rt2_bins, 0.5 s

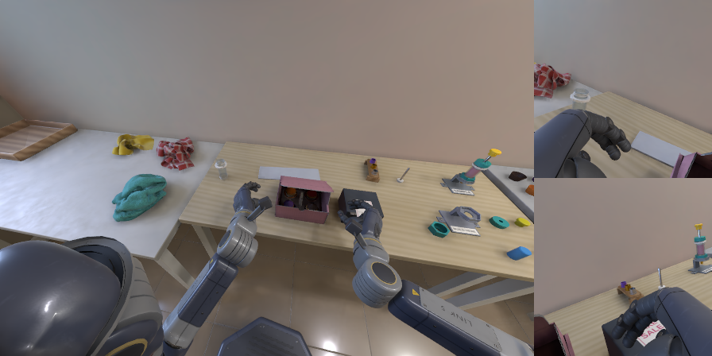R 498 -112 119, 68 47 -56, 70 -65 30, 26, tips 15 26 124, 24 68 125, 6 67 125, -10 40 66, -21 39 60. L 473 160 117, 75 -32 -58, -52 -83 -22, 49, tips 15 -15 125, 24 -80 125, 6 -79 125, -10 -40 66, -21 -39 60. Base. Camera 110 25 579, 68 22 -70, 31 -95 0

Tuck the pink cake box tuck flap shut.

0 101 156 140 95 109 153 185 128 128 128 128 128 128 128 128 128 128 128 128 128 128 128 157 136 126 82 168 94 80 128 129 128 128 127 128 128 127 128 128 128 128 128 128 128 128 128 128
